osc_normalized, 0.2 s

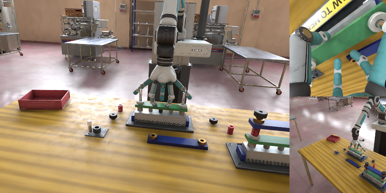R 603 -58 103, 0 0 -100, 100 -6 0, 56, tips 0 -36 146, 112 -37 129, 21 29 147, -21 29 147, -113 -37 129. Camera 1343 -81 411, -93 -6 -37, -8 100 4

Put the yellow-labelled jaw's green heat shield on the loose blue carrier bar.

[0.000, 0.000, -0.083, 0.000, 0.000, 0.000, 0.29, 0.000, 0.000, 0.000, 0.000, 0.000, 0.000, 0.000, 0.000, 0.000, 0.000, 0.000, 0.000, 0.000, 0.000, 0.000]
